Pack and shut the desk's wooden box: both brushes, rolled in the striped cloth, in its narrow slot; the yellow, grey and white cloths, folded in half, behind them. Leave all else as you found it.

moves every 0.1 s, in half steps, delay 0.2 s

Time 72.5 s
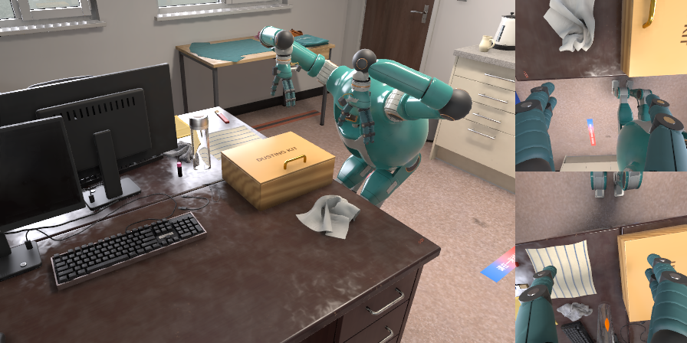C530 R529640642500600500545500411126t500425646i512574647m488574647e517594714 L586637554501600500454500589126t500575645i512426647m488426647e651604530

hold
B500499500
B501497501
B502494501
B502490501
B503486502
B504483503
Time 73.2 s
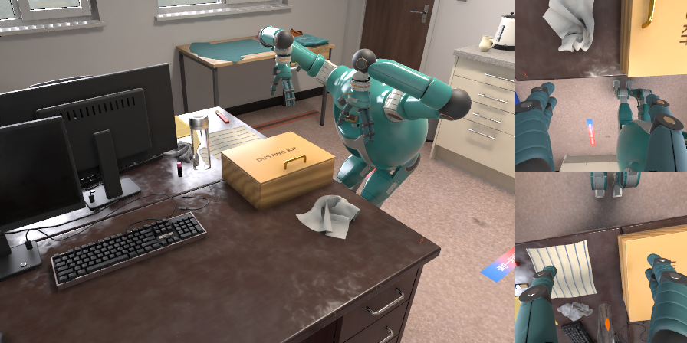C530 R528640643500600500545500411126t500425646i512574647m488574647e516594715 L585637555501600500454500589126t500575645i512426647m488426647e650604531

B505481503
B506479504
B506476504
B506473505
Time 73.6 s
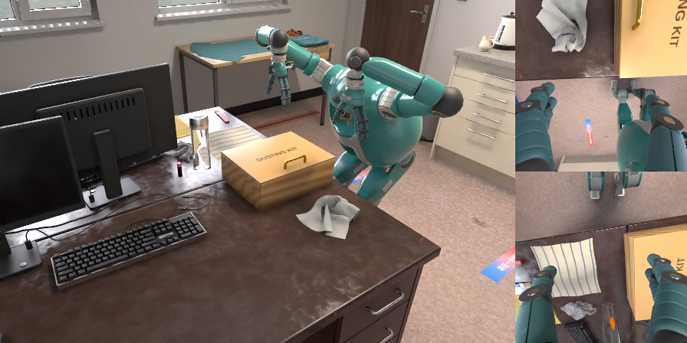C530 R523640648500600500546500411126t500425646i512574647m488574647e511594720 L581637561501600500453500588126t500575645i512426647m488426647e646604536

B507470505
B508468505
B508467505
B509466506
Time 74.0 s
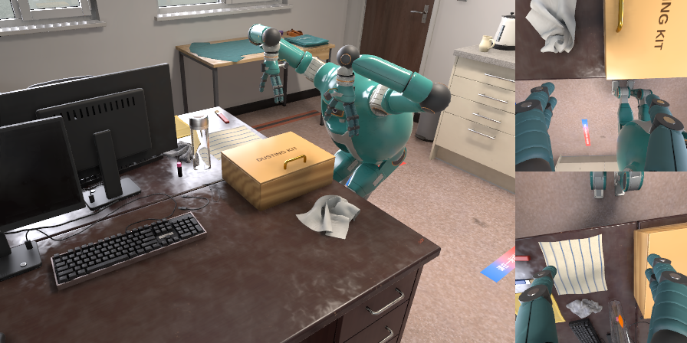C530 R516640655500600500547500412126t500425646i512574647m488574647e502594727 L575637569501600500452500588126t500575645i512426647m488426647e640604546

B509465506
B509463506
B509462506
B510462507
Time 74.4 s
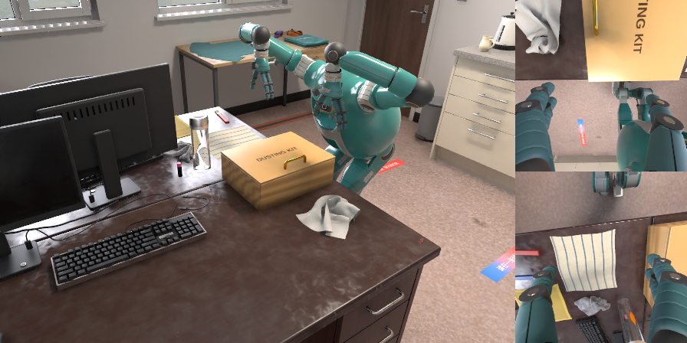C530 R505640665500600500549500413126t500425646i512574647m488574647e491594736 L566637579501600500451500587126t500575645i512426647m488426647e632604557

B510461507
B510461506
B509462506
B509463506
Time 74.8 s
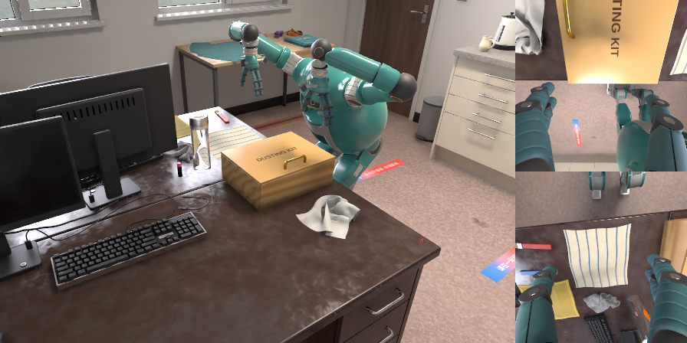C530 R494640675500600500551500414126t500425646i512574647m488574647e478594746 L556637591501600500449500586126t500575645i512426647m488426647e623604570

B509463506
B509464506
B509466506
B508468506
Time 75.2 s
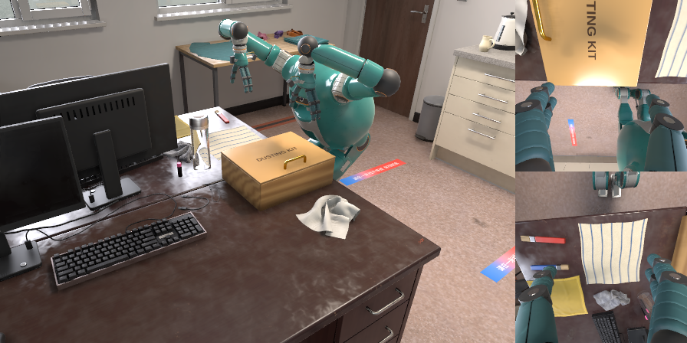C530 R482640686500600500552500415126t500425646i512574647m488574647e465594756 L546637603501600500447500585126t500575645i512426647m488426647e613604583

B508469505
B507471505
B506474504
B506476504
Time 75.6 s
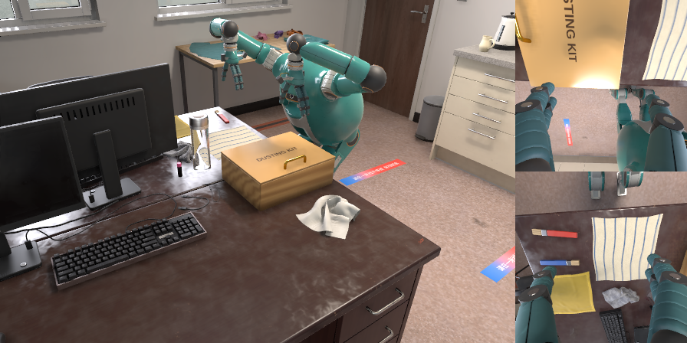C530 R472640694500600500554500416126t500425646i512574647m488574647e453594765 L537637612501600500446500584126t500575645i512426647m488426647e604604594

B506479503
B505482503
B503485503
B503488502
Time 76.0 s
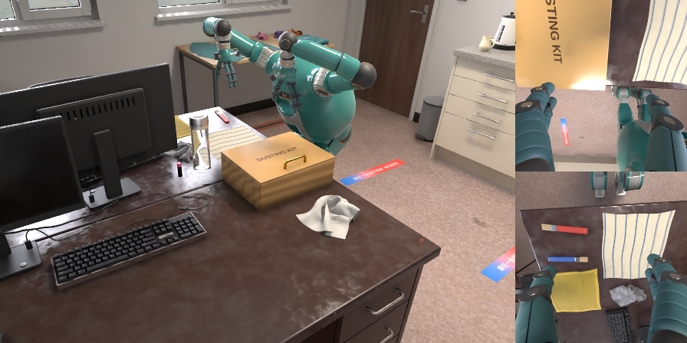C530 R464640700500600500555500416126t500425646i512574647m488574647e445594771 L530637619501600500445500583126t500575645i512426647m488426647e598604602

B502491501
B501494501
hold
hold
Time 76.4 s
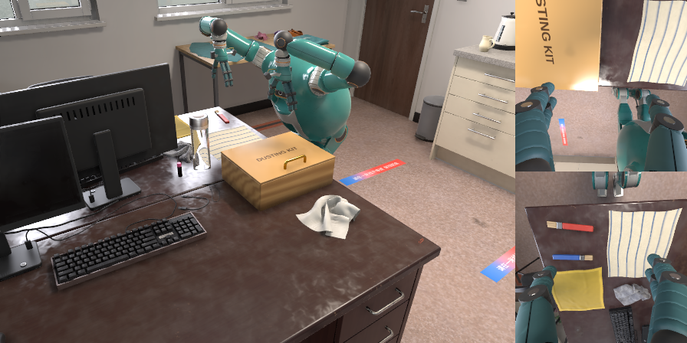C530 R460640704500600500555499417126t500425646i512574647m488574647e440594774 L527637623501600500444500583126t500575645i512426647m488426647e595604606

hold
hold
hold
hold
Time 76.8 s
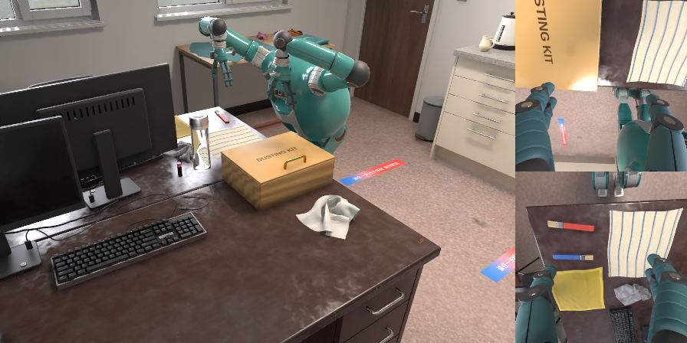C530 R460640704500600500555500417126t500425646i512574647m488574647e440594774 L527637623501600500444500583126t500575645i512426647m488426647e594604607

Rt500497498i500504498m500504498
Rt500488493i500513494m500513494
Rt500479486i500522487m500522487
Rt500477483i500524484m500524484
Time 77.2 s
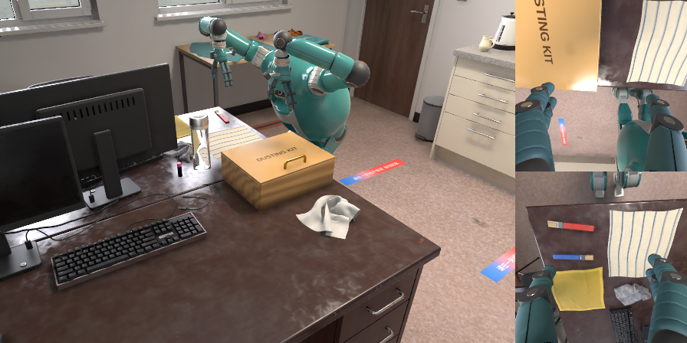C530 R460640704500600500555500417126t500423645i512576646m488576646e440594774 L527637623501600500444500583126t500575645i512426647m488426647e594604607

Rt500484486i500517487m500517487
hold
hold
hold
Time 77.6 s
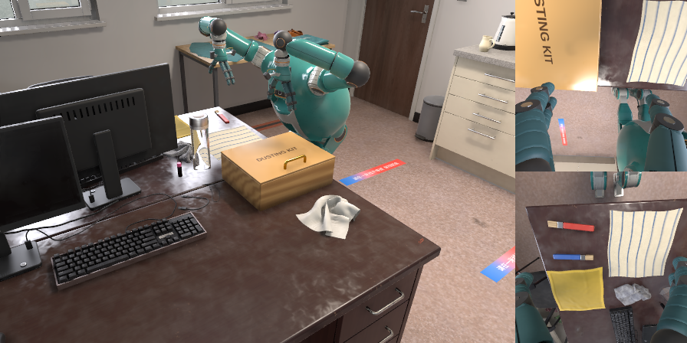C530 R460640704500600500555500417126t500400628i512600630m488600630e440594774 L527637623501600500444500583126t500575645i512426647m488426647e594604607

R498504502500496500500
R497508505500492500500t500499500i500501500m500501500
R495514507500486500500
R494518510500482500500t500500501i500499501m500499501
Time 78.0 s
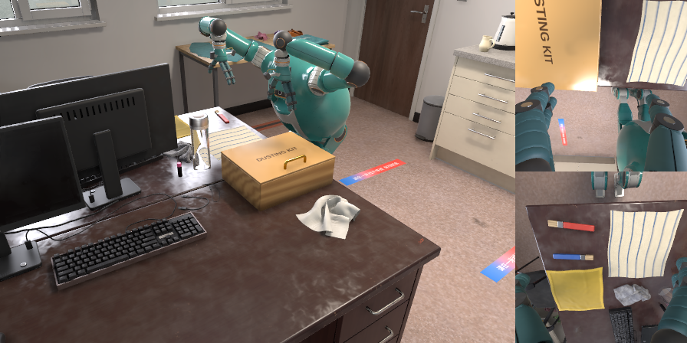C530 R460640704500600500557500418126t500399626i512601629m488601629e440594774 L527637623501600500444500583126t500575645i512426647m488426647e594604607

R491522512500478500500t500504503i500496503m500496503
R489524515500474500500t500502501i500498501m500498501
R489526515500474500500t500504503i500498502m500498502
R491526514500474500500t500500501i500499500m500499500
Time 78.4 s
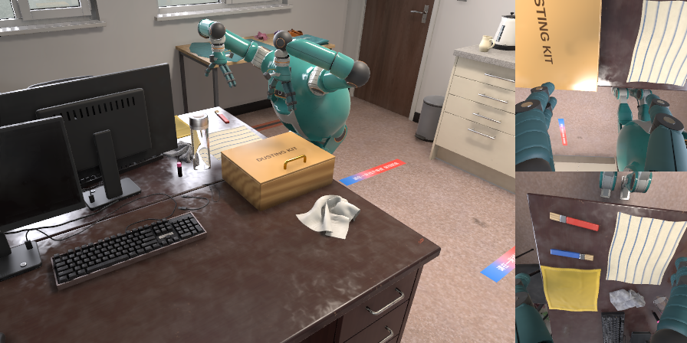C530 R458645707500600500568500427126t500400627i512600631m488600631e438597777 L527637623501600500444500583126t500575645i512426647m488426647e594604607

R491526514500472500500t500503502
R489526515500472500500t500500499
R489526515500474500500t500500499e496512519
R491526514500474500500e498510517
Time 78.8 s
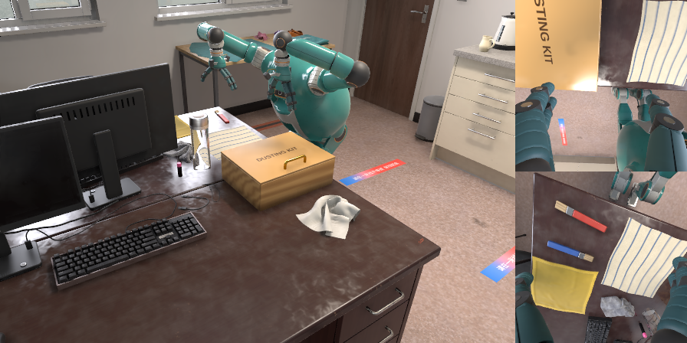C530 R456650710500600500582500443126t500402629i512598632m488598632e436601780 L527637623501600500444500583126t500575645i512426647m488426647e594604607

R491526514500474500500t500502503i500498502m500498502
R489528515500474500500t500501502i500498501m500498501
R489526515500472500500t500503503i500496503m500496503
R489526515500472500500t500501500i500499500m500499500
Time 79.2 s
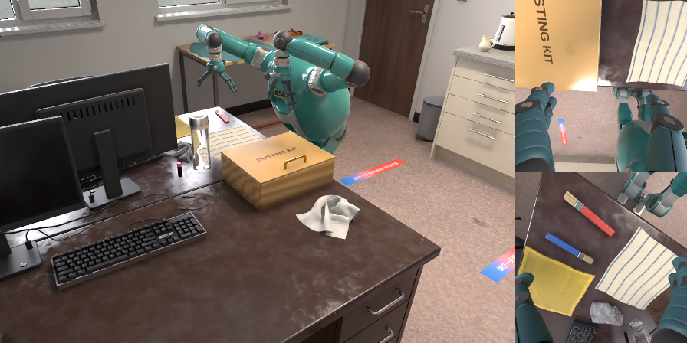C530 R454656713500600500592500461126t500403630i512598632m488598632e435604784 L527637623501600500444500583126t500575645i512426647m488426647e594604607

R491526514500474500500
R491526514500474500500t500499500i500501499m500501499
R489526515500474500500t500503503i500499501m500499501
R489526515500474500500t500501502
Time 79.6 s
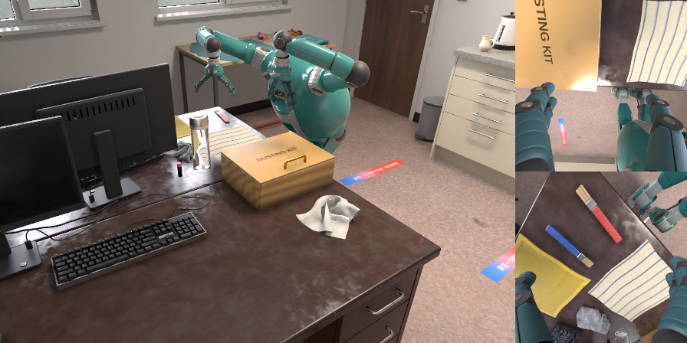C530 R451662716500600500598500481126t500404630i512596633m488596633e435608788 L527637623501600500444500583126t500575645i512426647m488426647e594604607

R489528515500474500500t500504503i500495503m500495503
R491526514500474500500t500501500i500501499m500501499e502508516
R491526514500472500500i500499500m500499500e502506518
R489526515500472500500t500501500i500501499m500501499
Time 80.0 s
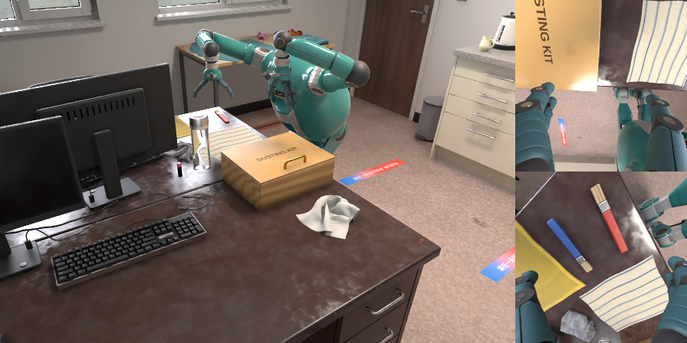C530 R449668720500600500600500501126t500406633i512593635m488593635e434612792 L527637623501600500444500583126t500575645i512426647m488426647e594604607

R489526515500474500500t500504503i500498502m500498502
R489526515500474500500t500500501i500498501m500498501
R491526516500474500500t500503502i500495503m500495503
R491526514500474500500t500499500i500498501m500498501
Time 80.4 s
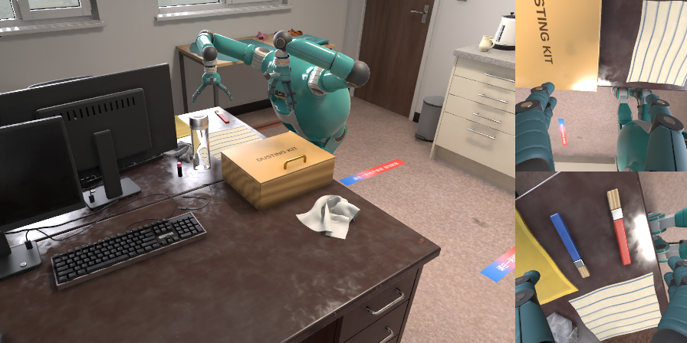C530 R447674723500600500598500522126t500409634i512593634m488593634e434614796 L527637623501600500444500583126t500575645i512426647m488426647e594604607

R491524512500476502500
R492520512500480502500i500501499m500501499
R494514510500486500500
R497510505500490500500
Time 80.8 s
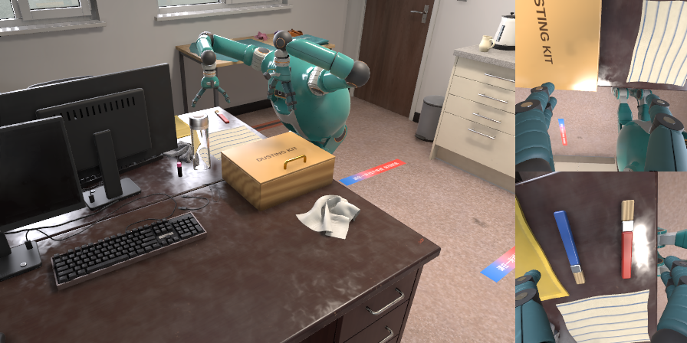C530 R445679726500600500592500540126t500408634i512590636m488590636e435617799 L527637623501600500444500583126t500575645i512426647m488426647e594604607

R498506502
hold
hold
hold
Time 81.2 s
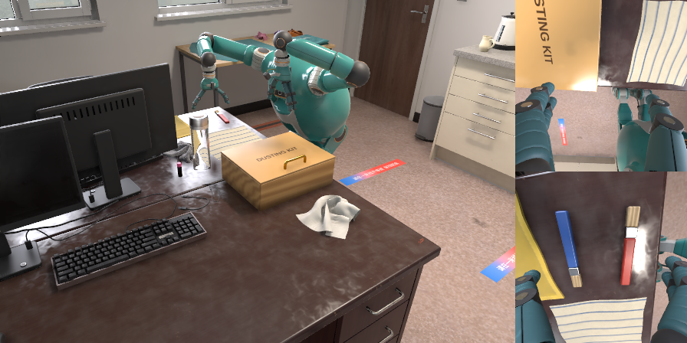C530 R444681727500600500589500546126t500408634i512591635m488591635e435618800 L527637623501600500444500583126t500575645i512426647m488426647e594604607

R500506500
R498516500
R498528500
R498536502
R498540502
R498540502e498510498
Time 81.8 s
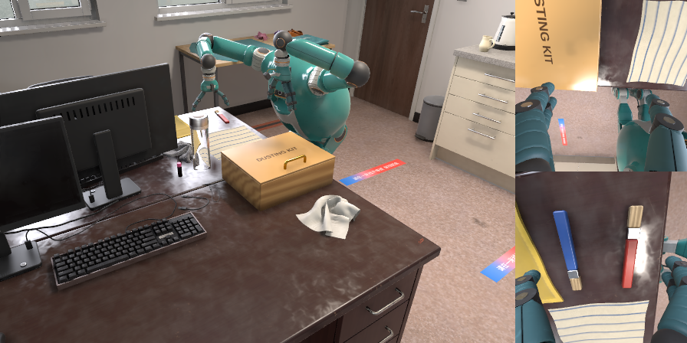C530 R444685727500600500589500546126t500408634i512591635m488591635e434619800 L527637623501600500444500583126t500575645i512426647m488426647e594604607

R497540503e498508498
R496536501
R498530500
R498520502
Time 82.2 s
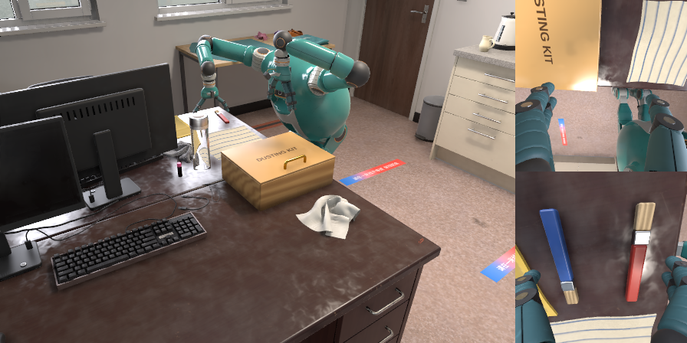C530 R443693728500600500589500546126t500408634i512591635m488591635e434622800 L527637623501600500444500583126t500575645i512426647m488426647e594604607

R500510500
hold
hold
hold
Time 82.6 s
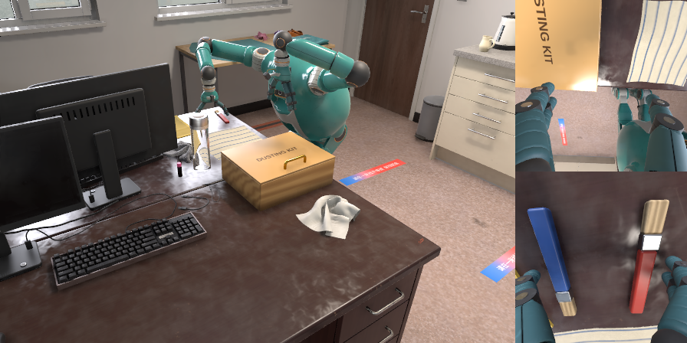C530 R443698728500600500589500546126t500408634i512591635m488591635e433624799 L527637623501600500444500583126t500575645i512426647m488426647e594604607

hold
R500504500
R500506500
R500506500
R500506500
R500506500
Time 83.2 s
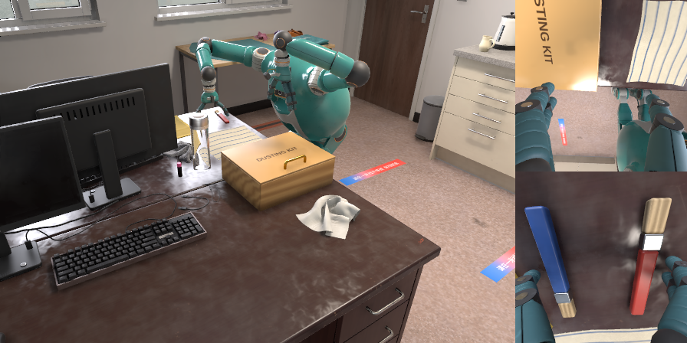C530 R443699728500600500589500546126t500408634i512591635m488591635e433624799 L527637623501600500444500583126t500575645i512426647m488426647e594604607

R500506500
R500508500
R500508500
R500500500
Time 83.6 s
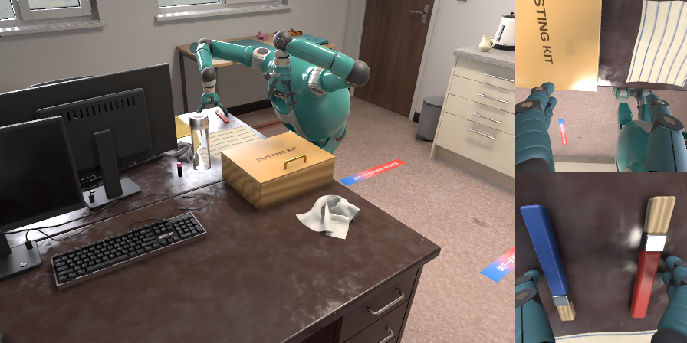C530 R443700728500600500589500546126t500408634i512591635m488591635e433625799 L527637623501600500444500583126t500575645i512426647m488426647e594604607

hold
hold
hold
Rt500501500
Rm500499501
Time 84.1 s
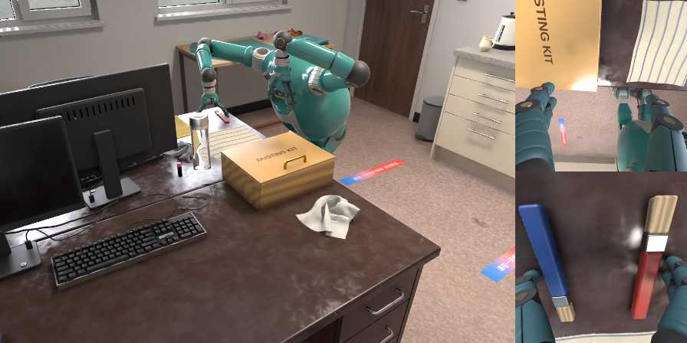C530 R443700728500600500589500546126t500408634i512592635m488592635e433625799 L527637623501600500444500583126t500575645i512426647m488426647e594604607

Rt500503501
Ri500499501
R500498500t500506504i500496503m500496503
Rt500509505i500493504m500493504
R500498500t500509505i500493504m500493504
R500498502t500508504i500494503m500493503
hold
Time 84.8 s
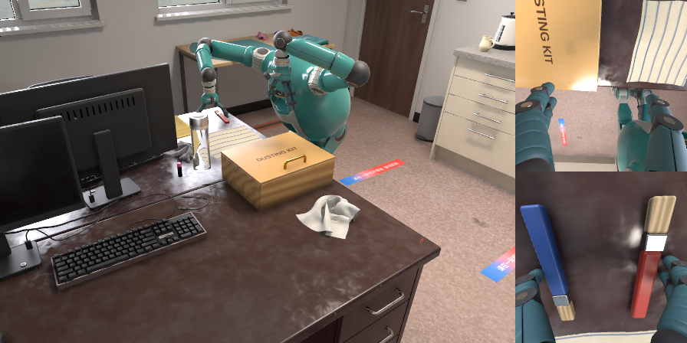C530 R443700728500600500589500546126t500413637i512588637m488588637e433625799 L527637623501600500444500583126t500575645i512426647m488426647e594604607

R500500500t500505503i500496502m500496502
R500498500
hold
R500498500t500504503i500497502m500497502
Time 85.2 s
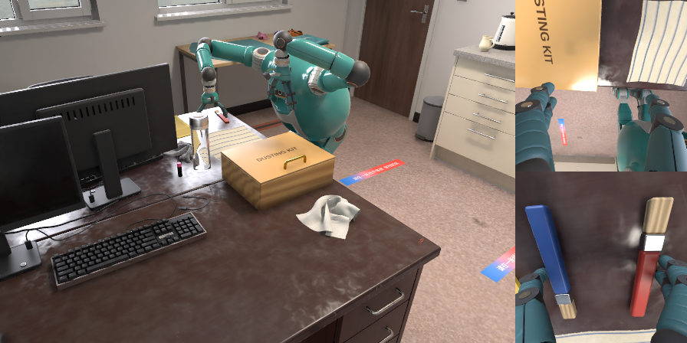C530 R443699728499600500589501546126t500418640i512584639m488583639e433624799 L527637623501600500444500583126t500575645i512426647m488426647e594604607

R500498500
R500498500500500498500t500505502i500497502m500497502
R500498500t500506503i500496503m500496503
R500498500i500496502
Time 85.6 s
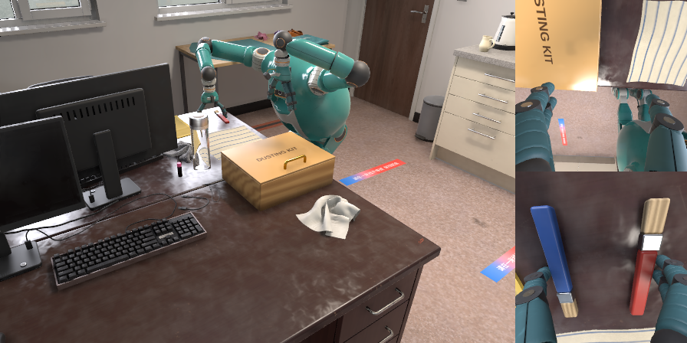C530 R443699728500600500589500546126t500420642i512581641m488581641e433624799 L527637623501600500444500583126t500575645i512426647m488426647e594604607

R500498500t500503502i500498502
R500498500t500506503i500495502m500495502
R500498500t500510504i500491504m500492504
R500498500t500512505i500488505m500489505
